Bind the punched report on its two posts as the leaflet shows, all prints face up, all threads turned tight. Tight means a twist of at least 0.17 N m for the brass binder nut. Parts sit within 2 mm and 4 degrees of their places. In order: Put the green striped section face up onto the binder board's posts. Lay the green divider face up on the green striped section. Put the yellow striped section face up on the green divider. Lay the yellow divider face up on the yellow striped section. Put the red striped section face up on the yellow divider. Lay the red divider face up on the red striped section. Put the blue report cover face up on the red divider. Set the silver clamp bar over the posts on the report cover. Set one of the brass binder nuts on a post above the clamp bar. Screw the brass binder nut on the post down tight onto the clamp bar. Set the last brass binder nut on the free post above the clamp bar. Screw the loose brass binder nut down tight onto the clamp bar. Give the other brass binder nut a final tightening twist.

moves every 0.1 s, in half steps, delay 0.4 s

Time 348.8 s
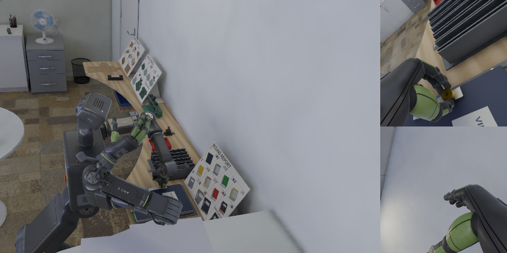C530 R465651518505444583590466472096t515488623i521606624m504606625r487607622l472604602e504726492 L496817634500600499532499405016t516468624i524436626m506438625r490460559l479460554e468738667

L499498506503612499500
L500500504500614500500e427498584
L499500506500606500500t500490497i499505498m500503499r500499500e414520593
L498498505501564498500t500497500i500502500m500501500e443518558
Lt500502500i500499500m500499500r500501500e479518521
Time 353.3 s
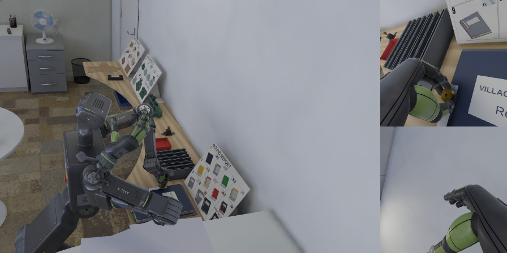C530 R465651518505444583590466472096t515488623i521606624m504606625r487607622l472604602e504726492 L496817635500600499447499415016t515469624i523437625m506439625r490459557l478459552e463730674

Lt500501500i500499500m500499500r500501500
Lt500504500i500498500m500497500e491518511
L499500502500490500500t500506500i499497500m500495500
L499500502498452499500t500508500i499493499m500489500r500501504l500500502
L498500499498410499500m500492500l500501503
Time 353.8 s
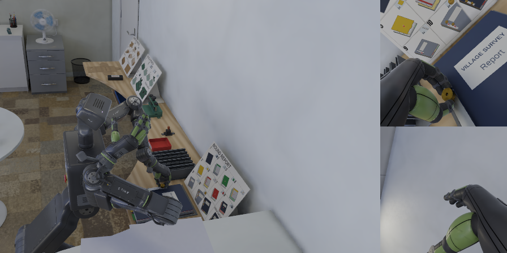C530 R465651518505445583590466472096t515488623i521606624m504606625r487607622l472604602e504726491 L495817635500600500402500482017t516469624i524435626m506439625r490458556l478458551e446729692

L500498496500390500500t499504501i501496500r500499505
L500498496500386500500r500500505l501503504e569530424
L497498497500384500500e559518428
L497496497500384500500i500501500r500501503l501501503e550498428
L499496497500384500500r500500502e541482433
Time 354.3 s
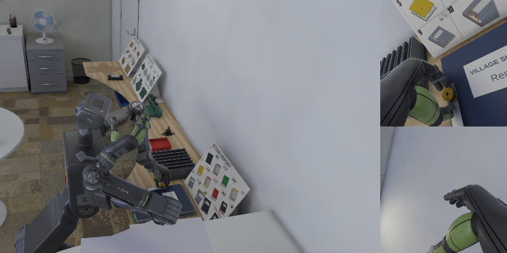C530 R465651518505444583590466472096t515488623i521606624m504606625r487607622l472604602e504726492 L495817635500600499419499441034t516477624i523428625m506428625r490460560l478459554e451735689

L500496500500384500500l500500501
L500496500500386500500l500500501
L498500499497388501500l500500501
L500498500498388499500e500528500
L499498502500388500500t500497500i500503500m500503500
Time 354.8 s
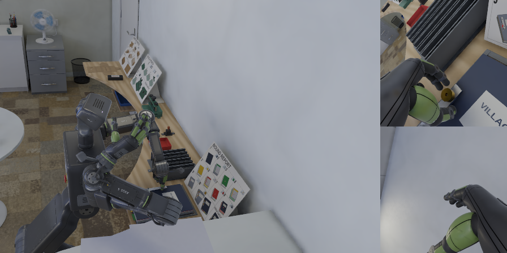C530 R465651518505444583590466472096t515488623i521606624m504606625r487607622l472604602e504726491 L496817634501600500516499401036t515479625i524428625m506428625r490460565l479461558e466737670

L499498502498388499500t500494499i500502500m500501500e493504516
L499498502498388499500t500496500i500503500m500503500
L501498503498388499500t500495500i500505500m500504500
L500500504498392499500i500505500m500504500e465508554
L500498504500430500500t500495500i500505500m500504500
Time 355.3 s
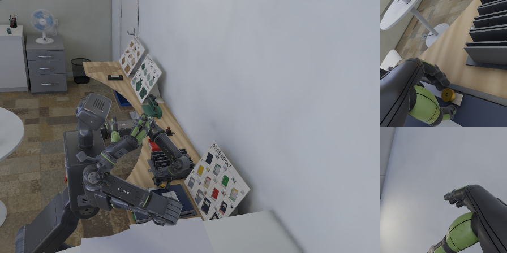C530 R465651518505444583590466472096t515488623i521606624m504606625r487607622l472604602e503726491 L496817634500600500595500468033t515477625i524429625m506429625r490460566l479461559e467745668

L497498503500474500500t500495500i500505500m500504500
Li499500500m500504500
Lt500501500i500499500m500504501
Lt500497499i500503499m500501500
Lt500491498i500507499m500502499r500500499
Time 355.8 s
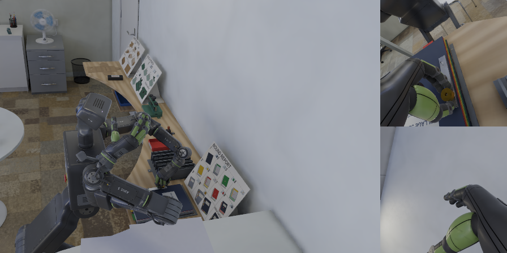C530 R465651518505444583590466472096t515488623i521606624m504606625r487607622l472604602e504726491 L497817635500600500586500551021t515471625i524435626m506434625r490460566l479461559e460746679

L497498501500524500500t501489497m500503498r500500497l501500497
L496498500500568500500t501488497m500504498
L496498498501602498500i499506498r500500497
L496498498501612498500t501488497r500500497l501500497
L494498499502614501500t501487496i498507498m500505498
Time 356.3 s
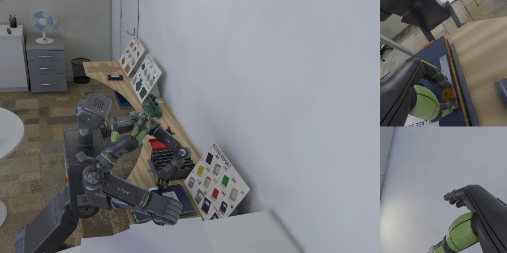C530 R465651518505444583590466472096t515488623i521606624m504606625r487607622l472604602e504726491 L497817635500600500587500549018t515470625i524436626m506436625r490460565l479461559e460746680

L493498501502614501500t500486496i498509498r500500497
L495498502502614501500t500485495i498509497r500500497l500499498e508466482
L495498502503614499500
L497498503501614498500r500499498
L497498503500612500500l500499499
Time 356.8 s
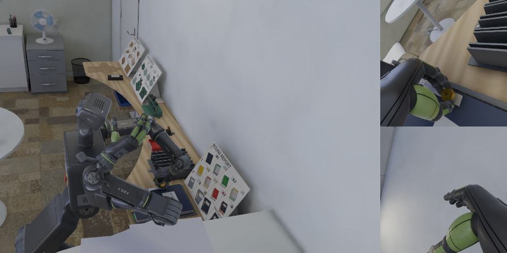C530 R465651518505444583590466472096t515488623i521606624m504606625r487607622l472604602e503726491 L496817634500600499589499455017t516469624i524436626m506438625r490460561l480461554e467743669

L498498505502612501500
L498498505502614501500r499499499
L498498505501614498500e468456538
L499498506501612498500r499499499l500499499
L499498506502612501500e440486574
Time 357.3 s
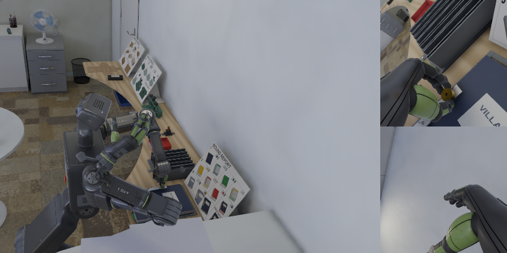C530 R465651518505444583590466472096t515488623i521606624m504606625r487607622l472604602e503726491 L496817634500600499502499400016t515468624i524436626m506438625r491459558l479460552e467734668

L499498506502614501500e420516596
L499498506500592500500t500492498i499505499m500502499e425518580
L498498505499544497500t500499500i500501500m500501500
Lt500503500i500499500m500498500e485514515
Lt500505500i500497499m500496500e491522509
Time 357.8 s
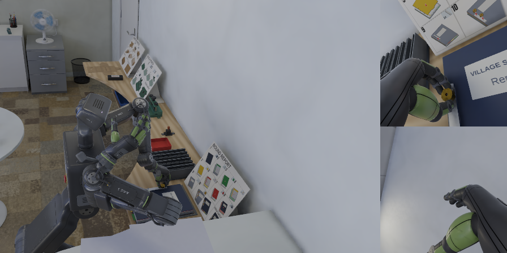C530 R465651518505444583590466472096t515488623i521606624m504606625r487607622l472604602e503726491 L495817635499600500412500453016t515468624i524436625m506438625r490458557l478459551e456725681

L499500502499474502500t500510500i500492499m500491500r500500502l500501501
L500500500497430501500r500500504l501503503
L499498497498398499500i500496500r500501503l500502505
L498498495500386500500r500501506e571532429
L500498496500384500500l500500502e562524429
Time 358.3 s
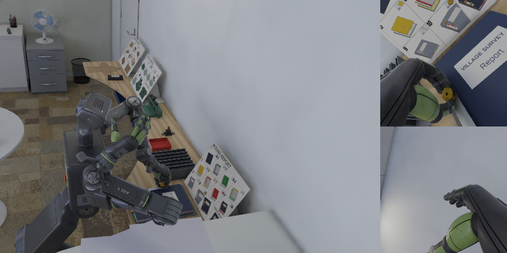C530 R465651518505444583590466472096t515488623i521606624m504606625r487607622l472604602e504726491 L495817635500600500402500479023t515472624i524433625m507435625r490458557l478459551e446730693

L499498497500384500500r500501505l501500502e552518429
Re501500503 L496498498500386500500r500500502e542502436
L496496498500386500500r500500502l501500502
L501494498500386500500e521516463
L500502500497386501500l500500502e514512473
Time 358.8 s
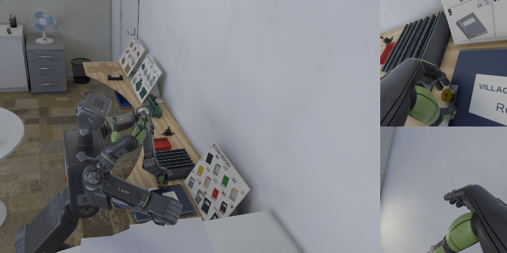C530 R465651518505444583590466472096t515488623i521606624m504606625r487607622l472604602e504726491 L496817635500600499462499407036t515479624i524427625m507428625r490460564l478461556e461737679

L502498501498388499500
L500498500498388499500
L499498502498388499500t500498500
L498498504498388499500t500493499i499502500m500503500r500500498l501500499
L498500504498388499500t500495500i500504500m500505500r500500499l501500500e474516543
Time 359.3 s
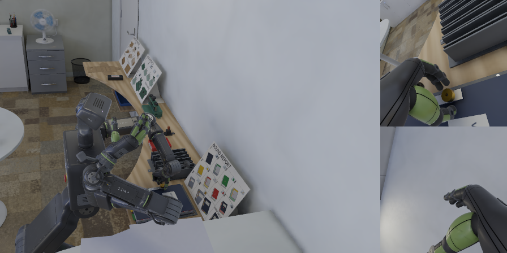C530 R465651518505444583590466472096t515488623i521606624m504606625r487607622l472604602e504726492 L496817634501600500565499424036t515479624i524427625m507428625r490460566l479461559e468740667

L500500504498388499500t500496500i500504500
L500498504499408502500t500497500i500504500m500505500r500500501l500500501
L499496502499454502500t499497500i500504500m500505500
Lt499497500i500504500m500505500
L498498499t500497500i500504500m500499500
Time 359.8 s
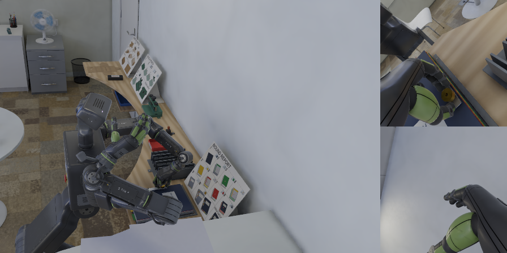C530 R465651518505444583590466472096t515488623i521606624m504606625r487607622l472604602e504726492 L497817634501600500598499521028t515474624i524430625m507432625r490460565l479461559e464746674

Lt500497500i500505500
Lt500498500i500501500m500502500
Lt500493498i499503499m500506499r500500498l500499498
L497500501501524498500t501488496i499506498m499508497r500500497l501500497
L496500500501568498500t501489497m499506498r500500497l501500497
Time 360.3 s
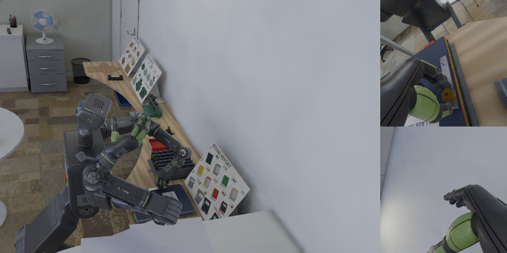C530 R465651518505444583590466472096t515488623i521606624m504606625r487607622l472604602e504726492 L497817634500600500586501551020t515471624i524435625m507435625r490460566l479461560e460748680

L496498500501602498500t501492497i499504498m500505498r500500497l501499497
L496498498502612501500t500492498m500504499r500500497l501499498e532482449
L494498499502614501500i499504499r500500497l500500498
L495498502500614500500r500500497l500500498
L495498502500612500500t499490497i500505499l500500498
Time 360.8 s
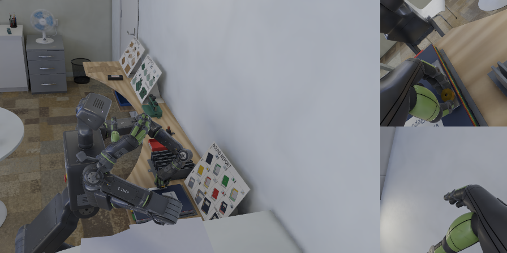C530 R465651518505444583590466472096t515488623i521606624m504606625r487607622l472604602e504726492 L497817634501600499598499518017t515469624i524436625m506438625r490460563l479461557e462747676

L496498500503612499500t499488496i500505498m500504498r500499497l500499498e504464491
L497498501503614499500t500487496i499506498m500505498l500499498
L497498503502614501500r500499498
L496498505500612500500t500489497r500499498l500499499
L498498505500612500500
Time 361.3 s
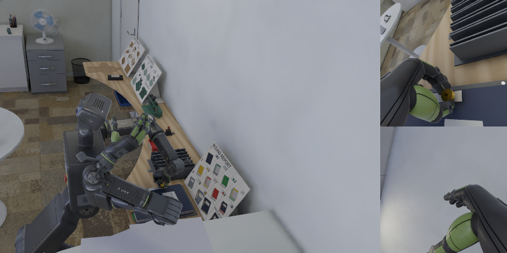C530 R465651518505444583590466472096t515488623i521606624m504606625r487607622l472604602e504726492 L496817634500600499562499421017t516470624i524436625m506438625r490460559l479460553e468742667

L498498505503612499500
L498498505503612499500r499498499e458458549
L498498505500612500500e442470566
L498500505500614500500e419508593
L498500505500592500500t500493498i500503499m500503499r500501500e421526583
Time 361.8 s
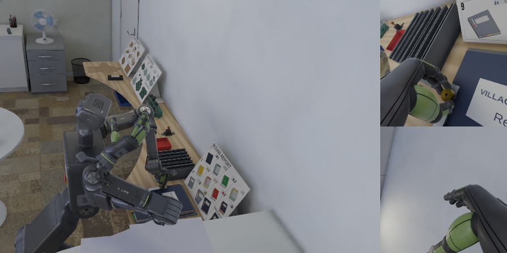C530 R465651518505444583590466472096t515488623i521606624m504606625r487607622l472604602e504726492 L496817635500600499459499409017t515469624i523436625m506438625r490458556l478458551e464731673

L498498505500544500500t500499500i500501500m500501500
Lt499503500i500499500m500498500e484516517
Lt499505500i499497500m500496500
L499500502498474499500t500509500i499494500m500491500r500500502l500501501e511522494
L500500500498430499500i500492500m500490500r500501504l501502503
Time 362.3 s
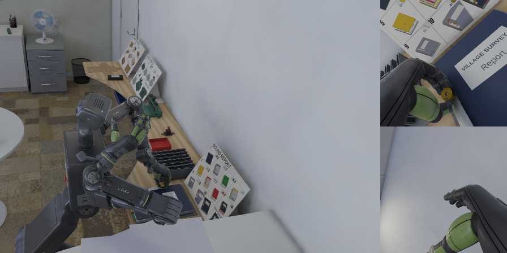C530 R465651519505445583590466472096t515488623i521606624m504606625r487607622l472604602e504726492 L495817635500600500402500481017t516469624i524435625m506438625r490457556l478458551e447728691

L499498497498398499500i500497500m500494500r501503504l501502506
L500498496500386500500r500501506l500500504e572532427
L500498496500384500500l500500502e563526427
L497498497500386500500r500499503l500500502e554504428
L496498498500386500500r500500502e545480428
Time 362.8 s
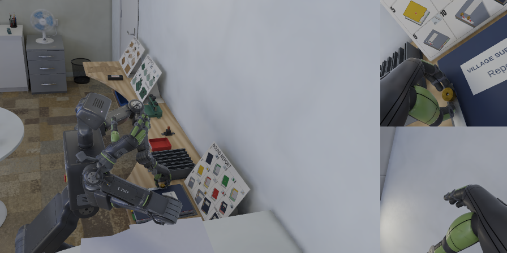C530 R465651518505444583590466472096t515488623i521606624m504606625r487607622l472604602e504726492 L495817635500600499414499450035t515478624i523427625m506428625r490459559l478460553e450734690

L498496499500386500500r500500502e532488442
L499496497499386502500l501500501
L501494498498386499500r500500501l501500501
L499500502498386499500
L501500503497388501500l500501501
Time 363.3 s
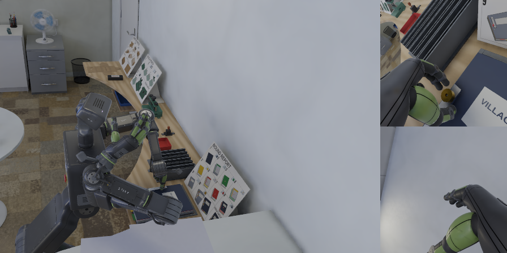C530 R465652518505444583590466472096t515488623i521606624m504606625r487607622l472604602e504726492 L496818635501600500505499400036t516479624i523428625m506427625r490460564l478460558e466737671

L499500502497388501500e494516513
L499498502500388500500t500495500i500502500m500503500r500500499l500500499e488502523
L501498503500388500500t499496500i500504500m501505500r500500501l501500500
L498500504498388499500i500504500
L498498504498408499500t500497500i500504500m500505500r500500501l500500501e464500552
